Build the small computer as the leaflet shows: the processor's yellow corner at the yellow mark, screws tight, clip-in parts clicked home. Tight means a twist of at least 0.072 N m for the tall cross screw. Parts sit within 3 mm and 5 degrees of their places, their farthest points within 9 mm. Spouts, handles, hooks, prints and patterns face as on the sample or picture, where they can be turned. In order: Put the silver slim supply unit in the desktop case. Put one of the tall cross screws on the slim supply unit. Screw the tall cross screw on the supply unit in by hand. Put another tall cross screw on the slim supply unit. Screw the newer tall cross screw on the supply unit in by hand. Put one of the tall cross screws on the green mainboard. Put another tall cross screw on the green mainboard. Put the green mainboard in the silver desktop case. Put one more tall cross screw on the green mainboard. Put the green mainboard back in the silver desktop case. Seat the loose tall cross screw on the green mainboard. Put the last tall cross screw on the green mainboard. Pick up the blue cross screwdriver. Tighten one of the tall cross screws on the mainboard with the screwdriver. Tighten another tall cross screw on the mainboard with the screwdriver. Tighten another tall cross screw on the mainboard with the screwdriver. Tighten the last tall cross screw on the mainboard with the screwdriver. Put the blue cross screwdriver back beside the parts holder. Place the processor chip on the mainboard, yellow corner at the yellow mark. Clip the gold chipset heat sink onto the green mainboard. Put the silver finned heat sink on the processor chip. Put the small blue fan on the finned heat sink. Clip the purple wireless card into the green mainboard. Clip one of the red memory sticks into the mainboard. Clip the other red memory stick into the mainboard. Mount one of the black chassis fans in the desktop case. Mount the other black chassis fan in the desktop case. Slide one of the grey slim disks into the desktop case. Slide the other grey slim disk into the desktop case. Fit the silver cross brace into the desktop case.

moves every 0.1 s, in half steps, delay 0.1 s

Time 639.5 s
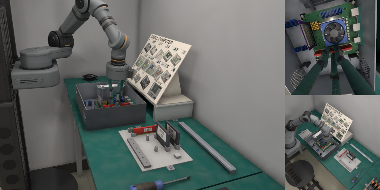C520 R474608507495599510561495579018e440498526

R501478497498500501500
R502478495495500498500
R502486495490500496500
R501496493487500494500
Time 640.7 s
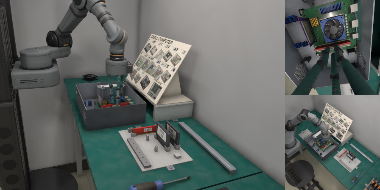C520 R475604505499600500561500579018e436495531

R500508500
R498510501
R498512501
R500512500
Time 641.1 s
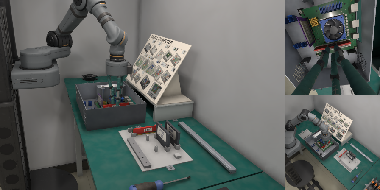C520 R475605505499600500561500579018e436495530

R500514500
R501518502e500514500
R501520502
R500524500
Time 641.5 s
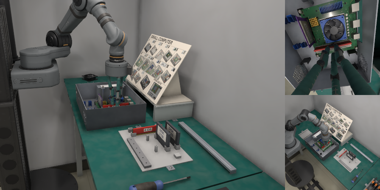C520 R475606505500600500561500579018e436496530

R500528500
R500530500
hold
hold
R500516500
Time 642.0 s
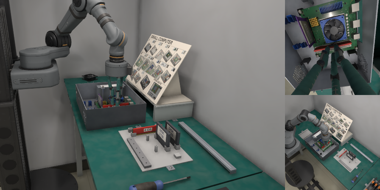C520 R475606505500600501561500579018e437497530

R500502500
R498486501
R500470500499498498505
R506456493
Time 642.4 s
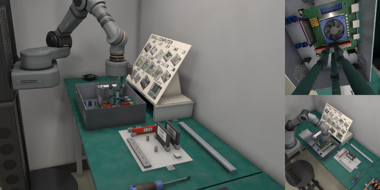C520 R474604505499600501561500579018e436496530

R515450483
R527456470
R537464457
R551472439500500500500
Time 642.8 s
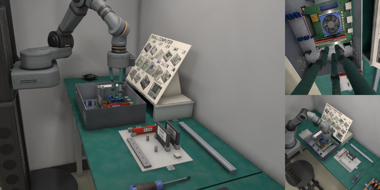C520 R478594501500600500561500580023e435493530

R564478423
R574486410
R580492405
R577500408499500498500
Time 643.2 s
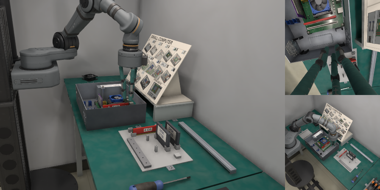C520 R492590484499600500561500579023e447497519

R569508419
R556518435e544548443
R546528447
R536540460
